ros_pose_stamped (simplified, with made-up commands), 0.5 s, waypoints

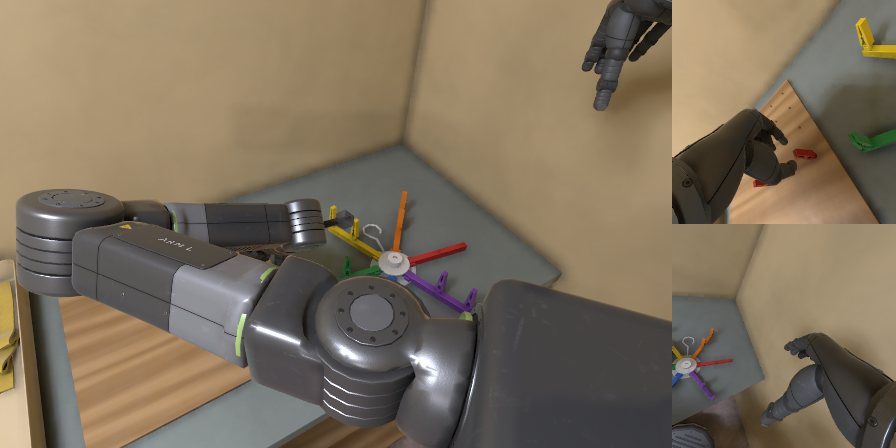R 435 45 505, -1 0 -100, 100 0 -1, 96, tips 15 -12 123, 21 106 124, 4 106 125, -13 107 122, -28 104 102. L 301 483 93, -15 12 -98, -63 -78 0, 16, tips 15 -25 124, 15 -68 126, 6 -44 74, -10 -40 66, -22 -39 59. Base. Camera -176 200 741, 69 21 -69, 33 -94 4
right_pose: {position: {x: 0.4348, y: 0.0450, z: 0.5055}, orientation: {x: -0.707, y: -0.707, z: 0.004, w: 0.001}}
right_gripper: {position: 0.0960}
right_thumb: {thumb_x: 0.0149, thumb_y: -0.0120, thumb_z: 0.1231}
right_index: {index_x: 0.0211, index_y: 0.1056, index_z: 0.1242}
right_middle: {middle_x: 0.0039, middle_y: 0.1063, middle_z: 0.1253}
right_ring: {ring_x: -0.0125, ring_y: 0.1067, ring_z: 0.1216}
right_little: {little_x: -0.0282, little_y: 0.1044, little_z: 0.1022}
left_pose: {position: {x: 0.3012, y: 0.4833, z: 0.0927}, orientation: {x: -0.938, y: 0.334, z: 0.093, w: 0.033}}
left_gripper: {position: 0.0157}
left_thumb: {thumb_x: 0.0148, thumb_y: -0.0250, thumb_z: 0.1244}
left_index: {index_x: 0.0150, index_y: -0.0678, index_z: 0.1258}
left_middle: {middle_x: 0.0065, middle_y: -0.0436, middle_z: 0.0744}
left_ring: {ring_x: -0.0100, ring_y: -0.0400, ring_z: 0.0660}
left_little: {little_x: -0.0215, little_y: -0.0390, little_z: 0.0595}
base: {forward: 0.0000, left: 0.0000, turn_left: 0.000}

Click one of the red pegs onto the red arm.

right_pose: {position: {x: 0.4342, y: 0.0450, z: 0.5056}, orientation: {x: -0.707, y: -0.707, z: 0.004, w: 0.000}}
left_pose: {position: {x: 0.3019, y: 0.4826, z: 0.0600}, orientation: {x: -0.937, y: 0.334, z: 0.093, w: 0.034}}
left_gripper: {position: 0.0154}
left_thumb: {thumb_x: 0.0154, thumb_y: -0.0255, thumb_z: 0.1243}
left_index: {index_x: 0.0148, index_y: -0.0681, index_z: 0.1258}
left_middle: {middle_x: 0.0063, middle_y: -0.0431, middle_z: 0.0743}
left_ring: {ring_x: -0.0101, ring_y: -0.0401, ring_z: 0.0656}
left_little: {little_x: -0.0207, little_y: -0.0389, little_z: 0.0592}
